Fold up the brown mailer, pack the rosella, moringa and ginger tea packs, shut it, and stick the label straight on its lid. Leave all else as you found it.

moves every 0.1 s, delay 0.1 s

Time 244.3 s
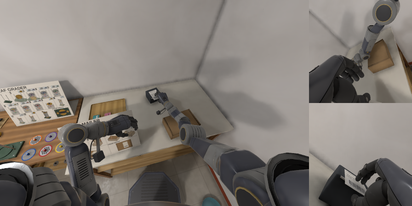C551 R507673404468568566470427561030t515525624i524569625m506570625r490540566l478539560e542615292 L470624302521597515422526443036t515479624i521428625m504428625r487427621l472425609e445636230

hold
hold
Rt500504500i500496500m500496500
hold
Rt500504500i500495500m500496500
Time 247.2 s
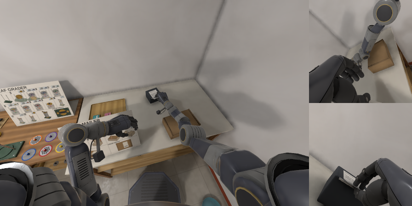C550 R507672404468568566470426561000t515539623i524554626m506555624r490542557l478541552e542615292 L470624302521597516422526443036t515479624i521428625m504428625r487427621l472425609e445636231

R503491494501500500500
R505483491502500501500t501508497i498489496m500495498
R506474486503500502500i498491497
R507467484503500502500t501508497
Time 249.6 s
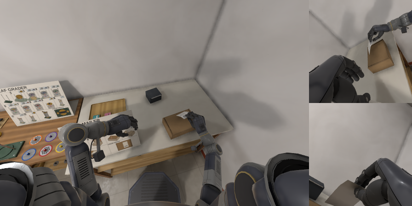C550 R557650341468542585485409540000t515540623i523550625m506552624r489543556l478542551e545635224 L470624302521597515422526443036t515479624i521428625m504428625r487427621l472425609e445636231

hold
L516500497499498501500
L534500495498495502500
L545501494498493502500
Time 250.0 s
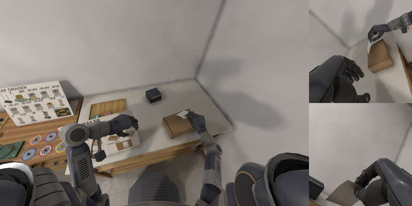C550 R557650341468542585485409540000t515540623i523550625m506552624r489543556l478542551e545635224 L471624302520597515422525443036t515479624i521428625m504428625r487427621l472425609e444636230

L550502496498493502500
L549507506498493502500
L546513518498493502500
L538520528498493502500
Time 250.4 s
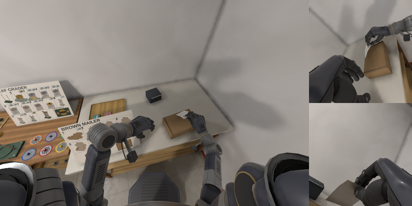C550 R557650341468542585485409540000t515540623i523550625m506552624r489543556l478542551e545635224 L491625301515598513427520435036t515479624i521428625m504428625r487427621l472425609e442637233

L530524534498494502500
L525525537498495501500
R499500499500501501500 L524525538499496501500
R498508502499504504500 L523526539499495501500
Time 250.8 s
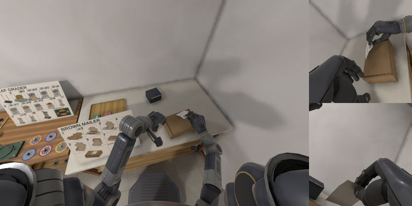C550 R557650341468542585485409540000t515540623i523550625m506552624r489543556l478542551e545635224 L508636316510599510434515427036t515479624i521428625m504428625r487427621l472425609e453637241

R497516505497507507500 L523526539499495501500
R498519502497507506500 L523526539499495502500e529492518
R500518496497504504500 L523526539499495502500
R502516493496502501500t500510497 L526525537499497501500
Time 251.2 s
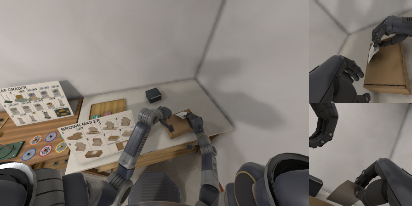C550 R556656342471543586495410543000t515540623i523550625m506552624r489543556l478542551e545634223 L519647333507599509439511422036t515479624i521428625m504428625r487427621l472425609e465634249

R502514492494501498500 L528523534498498501500
R502514492492500497500 L531519528498500502500
R501514494491500496500 L534516522498502502500
R500515495488500495500 L535514519498503501500
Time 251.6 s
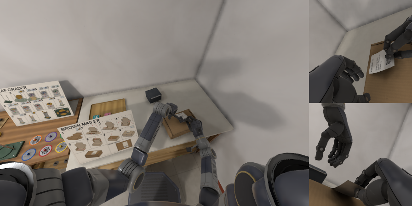C551 R557663340473549583496413550000t515540623i523550625m506553625r489543556l478542551e544634221 L530656346504600506440507420036t515479624i521428625m504428625r487427621l472425609e477627259

R500514497487500495500 L535513516498504501500
R500508498492500497500 L529514513498504501500
L521515509499503500500
L510517505
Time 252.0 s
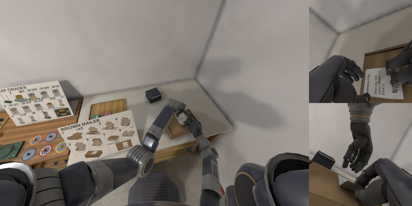C551 R558670338477564573491424564000t515540624i523550625m506553625r489543556l478542551e544633219 L548663354501600502435502424036t515479624i521428625m504428625r487427621l472425609e486617270

L501518501
L498516499500500500500
L498512499
L498507499
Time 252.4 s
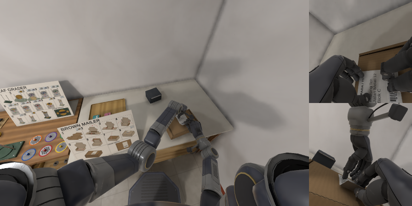C551 R558670338477564573491424564000t515540624i523550625m506553625r489543556l478542551e544633219 L551670355501600502435502424036t515479624i521428625m504428625r487427621l472425609e487615273

hold
Lt500498500
L497507498m500499500
hold
hold
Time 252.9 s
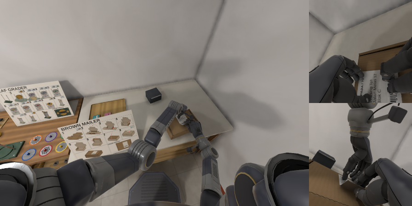C550 R558670338477564573491424564000t514540624i523550625m506553625r489543556l478542551e544633220 L551671356501600502435502424037t515480624i521428625m504428625r487427621l472425609e487614274

Rt501505498i499496498m500498499 Lt500494499i500502500m500501500
Rt500499500i500499500m500499500 Lt501489499i500504500m500503500
Rt500498500i500502500m500502500 Lt501485497i500506499m500504499
Rt500498500i500503500m500503500
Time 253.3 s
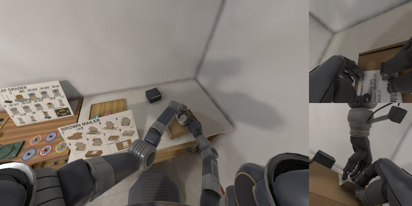C550 R558670338477564573491424564000t514539624i523550625m506553625r489543556l478542551e544633220 L551671356501600501435502424035t515479624i521429625m504429625r487427621l472425609e487614274

Rt500497500i500505500m500505500 Lt500493499i500502500m501500500
Rt500493500i500510500m500507500r500499502l500500501 Lt500503501i500499501m500498501
Rt501492500r501497503l500500503 Lt499512503i501493502m500495502
Rt501493501r500498506l501499503 Lt499513503i501492502m499494502
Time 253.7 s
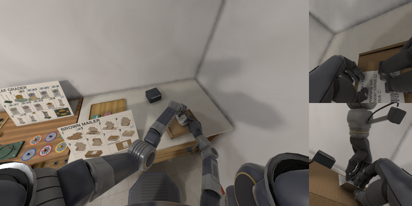C550 R558670338477564573491424564007t514535624i523556625m506558625r489543556l478542551e544633219 L551671356502600502435503424020t516468622i521434624m505432624r487427621l472425609e487615273

Rt501494501i501502501m500502501r500499504l501498505 Lt499514502i501491501
Rt502494501l501499503 Lt499513501i500493500m500496501
R499499499t502494501r500500502l500500503 Lt499513501i500496500
R499497499r500500502l500500502 Lt499511501i500501500m500497501
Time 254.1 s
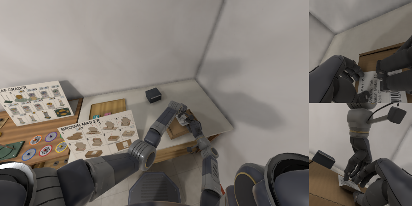C550 R558670338477564573491424564015t514532624i524561626m506562625r490540562l478540556e544633219 L551671356502600502435503424034t516475624i522425626m504428625r487427621l472425609e487615273

R499496499r500500502 Lt499510501i500503500
Rt501496501r500500502 Li500503500
Rt501497501r500500502l501500501 Lt499508501
Rt501498501i500501500r500500502 Li500501500
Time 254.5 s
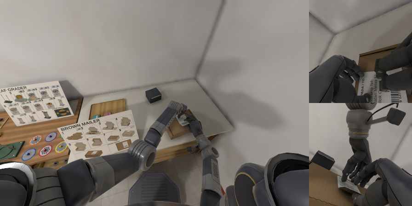C550 R558669338477564573491424564019t515528624i524561626m506562626r490540564l478540558e544633219 L551671356501600502435503424038t515480624i521426626m504427625r487427621l472425609e487615273

Rt501499501
R500500496499500499500l500499501
R502499491496500498500t501500500 Lt499504502
R504498486494500498500
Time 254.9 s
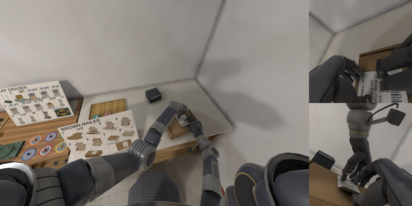C550 R558669338477565573490424565019t515528625i524562626m506562626r490540566l479539559e544633219 L551671356501600502435502424040t515482624i521427626m504427625r487427621l472425609e487614274

R506497483494500498500 Lt497500501m500499500
R507497481494500497500t499503500 L496508497t497499500m500502500
R508496479495500497500 Lt497498499m500502499
R506496483496500499500t499503500 Lt497498499m500502499
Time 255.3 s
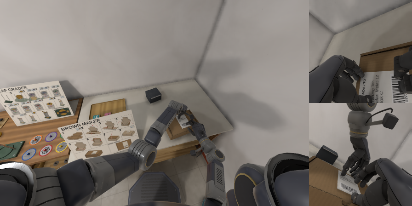C550 R561668330480573566487432572018t516529625i524562626m506562626r490540566l478539560e543631214 L551671356501600501435502424042t516483626i521427626m504426626r487427621l472425609e487614274

R502498492 Lt497497499
Lt497496499
Lt496495499
hold
Lt496494499
Lt497494499
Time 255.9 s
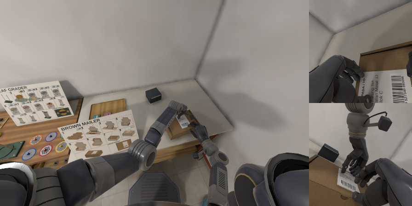C550 R562667326480574564487433574016t515531625i524562626m506562626r490540566l478539560e542630211 L551671356501600501435502424040t515482624i521427626m504427625r487427621l472425609e487614274

R499500501 Lt497493499
hold
Lt499494500i499501500
hold
Lt500495500
R501499501t500497500i500503500m500503500 L498506498
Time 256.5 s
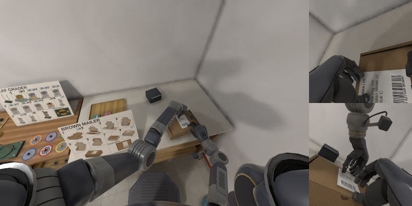C550 R562667327480574564487433573016t515531625i524562626m506562626r490540566l478539560e542630211 L551671356501600502435502424036t513479624i521428626m504427625r487427621l472425609e487614274

R511495504499500499500t500489500i500511500m500512500 L499500492500501500500t501496499
R522491508498500499500t500486500i500514500m500514500 L502494485500502500500
R531486510497500499500 L506492478t502501500i500500499
R537484511496500498500 L508496475t501504501
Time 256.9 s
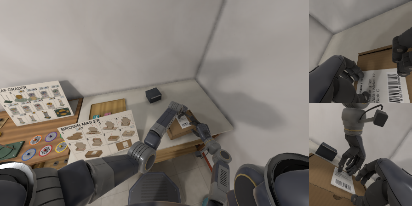C550 R566666328481575563486434574030t515525625i524569626m506569626r490540566l478539560e543631214 L551671353501600501434501425032t514475624i520428626m504427625r487427621l472425609e487616271

R539483511496500498500 L505505481i501499500
R538484512496500499500 L502510490500501500500e501502494
R534486511497500499500 L500508497
R527489509498501498500 L499503497
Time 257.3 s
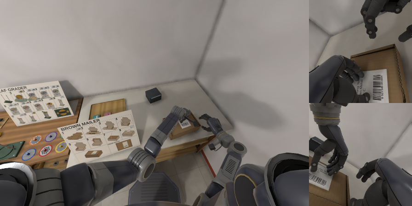C550 R584659333482579558485439578045t515517625i524577626m506576626r490540566l478539560e546636231 L554671345501600502433502426036t515478624i521427625m504427625r487427621l472425609e486619266

R515493505498501499500 L500497492
R504497501499500500500 L503492485t501500500
L506492480
L507499478
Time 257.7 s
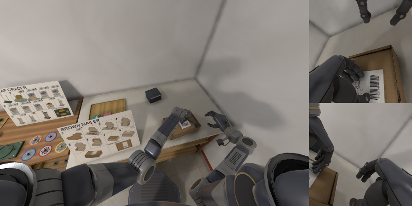C551 R592656335483581556485442580045t515517625i524577626m506577626r490540566l478539560e547637240 L555670341501600501433501426036t515478624i521427625m504428625r487427621l472425609e486620263

L504507484
L502510492
L500507497
L499501498
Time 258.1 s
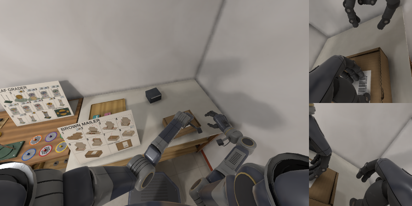C550 R592656336483581556485442580045t515517625i524577626m506577626r490540566l478539560e548637241 L557671336501600502433502426036t514479624i521427625m504428625r487427621l472425609e485622260

L499490498
L497476497500499499500
L487469492502496498500
L473473484503494498500
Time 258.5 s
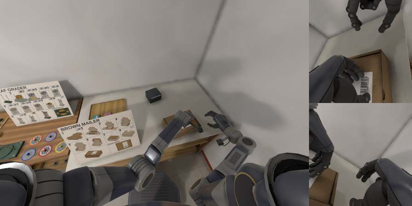C551 R592656336483581556485442580045t515517625i524577626m506577626r490540566l478539560e547637240 L557667335501600501433502426036t515479624i521427625m504427625r487427621l472425609e485623259

L462477478504491498500
L456480475504489497500
L454481474505489497500
L455482474505489497500
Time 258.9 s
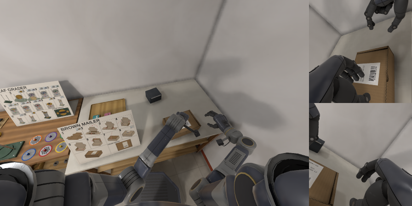C550 R592656336483581556485442580045t515517625i524577626m506577626r490540566l478539560e548637240 L543656327505600508443509418036t515479624i521427625m504427625r487427621l472425609e473631249

L460484476504490497500
L467487481503491498500
L480492489
hold
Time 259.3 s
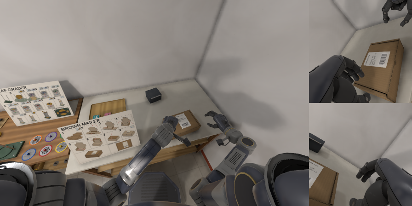C550 R592656336483581556485442580045t515517625i524577626m506577626r490540566l478539560e548637241 L526649318508598516457517412036t515479624i521427625m504427625r487427621l472425609e456636240

hold
hold
hold
hold
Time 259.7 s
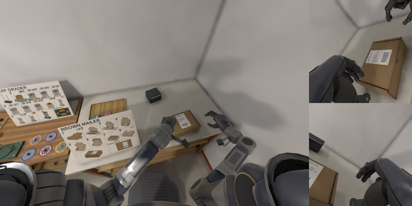C551 R592656336483581556485442580045t515517625i524577626m506577626r490540566l478539560e548637241 L524648317507599515458517411036t515479624i521427625m504427625r487427621l472425609e455636240

R498498497 L498500499
L498500499
hold
hold
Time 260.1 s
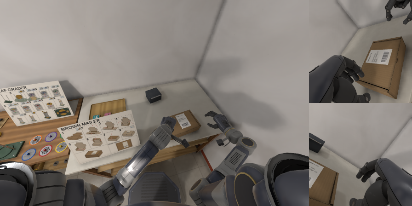C550 R592656335483581556485442580045t515517625i524577626m506577626r490540566l478539560e548637240 L524649317507599515458517411036t515479624i521427625m504427625r487427621l472425609e455636240

hold
hold
hold
hold
